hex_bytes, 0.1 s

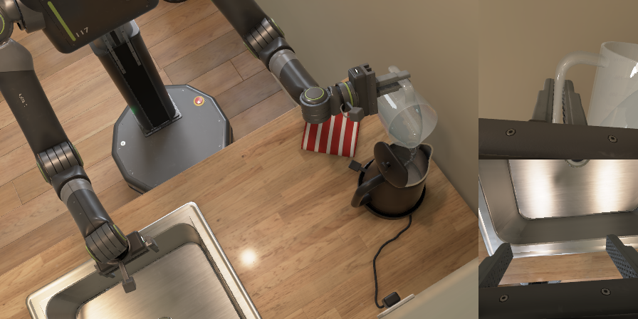R -379 1320 233, 0 100 0, -87 0 -50, 110. L 268 1150 603, 96 0 28, 14 86 -49, 10. Camera 1508, -9 94 34, 100 9 0

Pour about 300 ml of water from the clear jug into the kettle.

80080080080080080000081A7F28087F27F7826FFB
